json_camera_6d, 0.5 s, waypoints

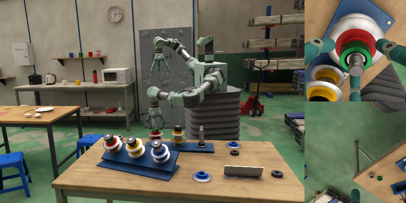R 65 -263 2040, 5 98 21, 8 21 -97, 142, tips 0 -82 147, 71 41 147, -71 41 147. L 21 180 1578, 5 98 21, -79 -10 61, 65, tips 0 41 146, 35 -20 147, -35 -20 146. Base. Camera 647, -5 -98 -21
{"right": {"position": [0.065, -0.263, 2.040], "rotation": [0.996, -0.062, 0.067, 0.079, 0.210, -0.974], "gripper": 0.142, "thumb": [0.000, -0.082, 0.147], "index": [0.071, 0.041, 0.147], "middle": [-0.071, 0.041, 0.147]}, "left": {"position": [0.021, 0.180, 1.578], "rotation": [-0.617, 0.194, -0.762, -0.785, -0.096, 0.612], "gripper": 0.065, "thumb": [0.000, 0.041, 0.146], "index": [0.035, -0.020, 0.147], "middle": [-0.035, -0.020, 0.146]}, "base": [0.000, 0.000, 0.000]}

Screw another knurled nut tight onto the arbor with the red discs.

{"right": {"position": [0.065, -0.263, 2.040], "rotation": [0.996, -0.063, 0.067, 0.079, 0.211, -0.974], "gripper": 0.142, "thumb": [0.000, -0.082, 0.147], "index": [0.071, 0.041, 0.147], "middle": [-0.071, 0.041, 0.147]}, "left": {"position": [0.035, 0.123, 1.554], "rotation": [-0.618, 0.195, -0.762, -0.785, -0.097, 0.612], "gripper": 0.066, "thumb": [0.000, 0.041, 0.146], "index": [0.035, -0.020, 0.147], "middle": [-0.035, -0.021, 0.146]}, "base": [0.000, 0.000, 0.000]}
